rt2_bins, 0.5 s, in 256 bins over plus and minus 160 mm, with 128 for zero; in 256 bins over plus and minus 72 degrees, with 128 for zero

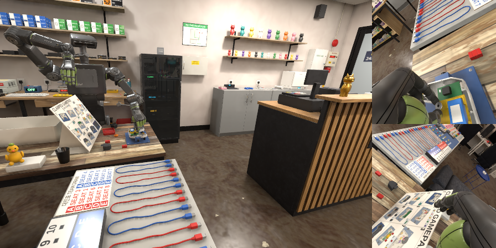R 424 -44 1106, 0 0 -100, 100 0 0, 96, tips 15 -12 123, 21 106 124, 4 106 125, -13 107 122, -28 104 102. L 596 310 805, -1 0 -100, -97 -23 1, 0, tips 13 -37 123, 16 -58 124, 7 -44 68, -10 -40 60, -21 -40 55. Base. Camera 1747 137 1244, -86 40 -32, 41 91 4

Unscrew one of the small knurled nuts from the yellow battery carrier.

0 128 127 128 128 128 128 0 128 128 128 128 128 128 128 128 128 128 128 128 128 128 128 128 131 128 128 128 106 247 124 139 131 127 117 131 128 128 130 128 128 128 127 128 129 128 128 128
